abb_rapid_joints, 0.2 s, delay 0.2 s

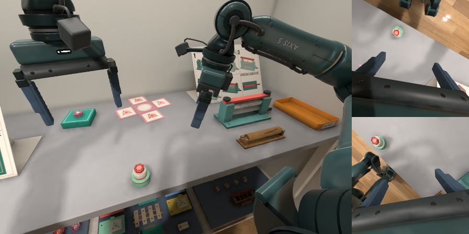R joints 126 73 -97 119 -67 97 4, 368 -288 187, 15 15 -98, 71 -71 0, 110. L joints 126 5 -95 75 -55 97 -109, 414 -39 248, 0 0 -100, 0 100 0, 110. Torso joints 249. Base. Camera 104 -48 397, 71 -45 -55, -54 -84 0
T_ROB_R: MoveAbsJ [126.1,73.2,-97.0,118.9,-67.4,96.5,3.9], vmax, fine, tool0;
T_ROB_R: g_MoveTo 110.0;
T_ROB_L: MoveAbsJ [126.1,4.9,-95.2,75.1,-54.7,97.4,-109.2], vmax, fine, tool0;
T_ROB_L: g_MoveTo 110.0;
Set_torso [249.0];
Set_base [0.0,0.0,0.0];

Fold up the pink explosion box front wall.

T_ROB_R: MoveAbsJ [126.1,73.1,-97.0,118.9,-67.4,96.5,3.9], vmax, fine, tool0;
T_ROB_L: MoveAbsJ [126.1,5.0,-95.2,75.1,-54.7,97.4,-109.2], vmax, fine, tool0;
Set_base [0.5,-63.6,-0.2];
